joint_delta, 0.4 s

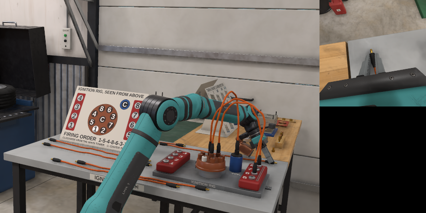R joints 21 30 72 -36 72 -108, 871 -443 18, -7 -58 -81, -99 -7 14, 14. Base. Camera -795 -722 539, 87 45 -18, 46 -88 5

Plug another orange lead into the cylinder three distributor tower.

R479447522526571552486 B500500500
